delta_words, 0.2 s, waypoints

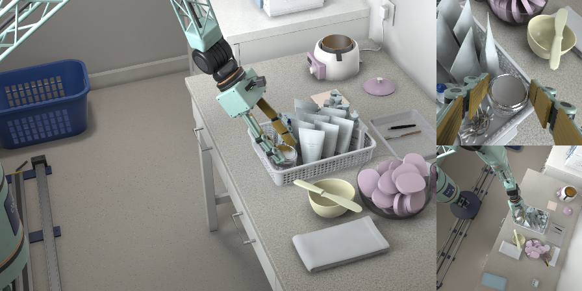R 104 1229 1559, 55 79 -28, -45 0 -90, 73. Camera 2098, -4 61 79, 100 7 0

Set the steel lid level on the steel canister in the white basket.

R left 4 down 4 away 3 tipnear 2 tipright 4 close 13
